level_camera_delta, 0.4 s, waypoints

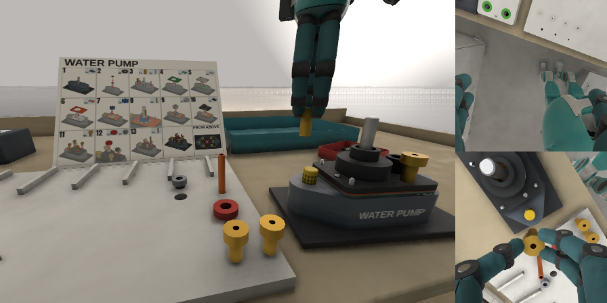R 108 21 263, 1 100 0, -39 0 -92, 15, tips 0 -16 145, 12 15 146, -12 16 146. L -355 -209 -18, 0 100 0, 88 0 48, 126, tips 0 75 145, 12 -74 147, -12 -74 147. Base. Head -29 18. Camera 188, 0 31 95, 100 0 0

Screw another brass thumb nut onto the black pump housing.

R535501528500425500486t500515494i500490496m500488495 L500500500 B500500500 E501499
